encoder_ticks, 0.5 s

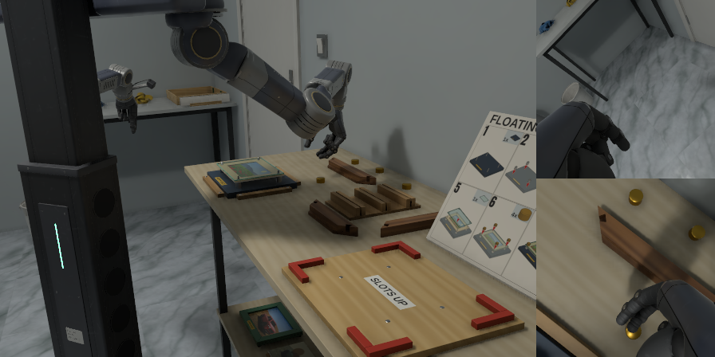R joints 43 57 -53 60 53 -93 47, 556 -289 99, -35 56 -75, 63 -45 -63, 42, tips 15 18 124, 24 75 126, 6 76 126, -10 40 66, -21 39 59. L joints 42 62 -51 48 25 -62 31, 664 467 113, 0 0 -100, -83 -56 0, 25, tips 15 -19 125, 15 -75 126, 6 -43 74, -10 -40 66, -22 -39 60. Torso joints 634. Base. Camera -875 -806 463, 87 41 -28, 41 -91 -5
2532,2696,1450,2728,2649,988,2584,42,15,18,124,24,75,126,6,76,126,-10,40,66,-21,39,59,2526,2750,1464,2591,2334,1338,2404,25,15,-19,125,15,-75,126,6,-43,74,-10,-40,66,-22,-39,60,634,0,0,2048

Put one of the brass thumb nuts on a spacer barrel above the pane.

2672,2689,1400,2748,2595,1134,2309,42,15,18,124,24,75,126,6,75,126,-10,41,65,-21,39,60,2526,2751,1465,2591,2334,1337,2404,24,15,-20,125,15,-75,126,6,-43,74,-10,-40,66,-21,-39,60,633,0,0,2048
